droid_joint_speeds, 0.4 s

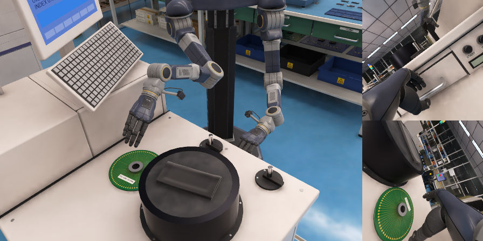R joints -23 66 57 79 -44 -59 -46, 668 -369 954, 19 -46 -87, 97 -5 24, 96, tips 15 -12 123, 21 106 124, 4 106 125, -13 107 122, -28 104 102. L joints 13 18 -27 71 77 -36 -73, 582 1 738, 41 -47 -78, -55 55 -62, 30, tips 15 -24 124, 21 -69 125, 4 -69 125, -12 -70 122, -27 -72 109. Torso joints 496. Camera 1490 -171 1636, -79 -4 -61, 1 100 -8

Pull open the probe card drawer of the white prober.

[0.00, 0.00, 0.00, 0.00, 0.00, 0.00, 0.00, 0.00, 0.000, 0.000, 0.000, 0.000, 0.000, 0.000, 0.000, 0.000, 0.000, 0.000, 0.000, 0.000, 0.000, 0.000, 0.000, -0.08, 0.06, 0.01, -0.17, 0.16, 0.08, -0.16, 0.69, 0.000, 0.000, 0.000, 0.000, 0.000, 0.000, 0.000, 0.000, 0.000, 0.000, 0.000, 0.000, 0.000, 0.000, 0.000, 0.000]
